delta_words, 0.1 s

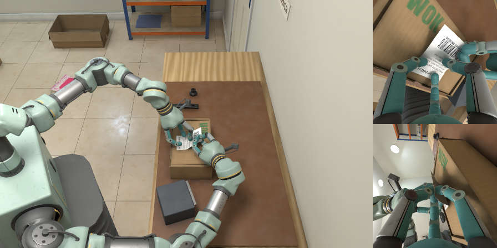R 36 933 771, -39 28 88, -34 84 -42, 0, tips 0 -6 146, 6 5 147, -7 3 146. L -25 956 794, 42 90 -15, 83 -44 -33, 35, tips 0 26 146, 22 -13 147, -22 -13 147. Base. Camera 1077, -1 74 67, 100 2 0

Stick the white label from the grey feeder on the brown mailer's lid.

R right 0 tipaway 0t500510495i487491491m513494492 L down 6 near 1 open 1t500500500i500500500m500500500 B500500500
